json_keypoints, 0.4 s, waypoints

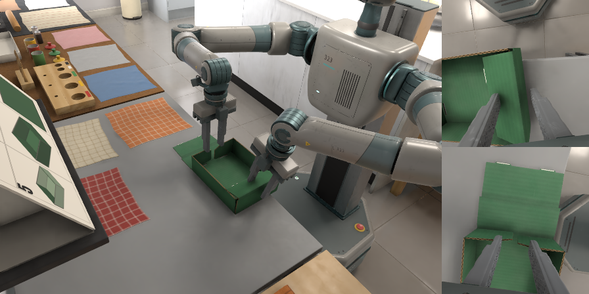R 562 -115 852, 1 1 -100, -100 1 -1, 45. L 562 104 845, 0 -26 -97, 0 97 -26, 52. Base. Camera 1086 564 1549, -49 -60 -64, -79 61 4
{"right": {"points": [561.4, -115.4, 971.8, 595.0, -115.0, 852.1, 529.7, -114.4, 851.6]}, "left": {"points": [561.9, 134.6, 961.0, 561.8, 138.5, 835.8, 561.6, 69.1, 854.2]}, "base": [0.0, 0.0, 0.000]}

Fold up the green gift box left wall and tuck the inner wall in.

{"right": {"points": [561.9, -115.1, 967.7, 595.1, -115.3, 847.8, 528.8, -114.7, 847.7]}, "left": {"points": [561.6, 135.6, 952.9, 562.1, 140.5, 827.7, 562.1, 71.1, 845.5]}, "base": [0.7, 0.6, 0.000]}
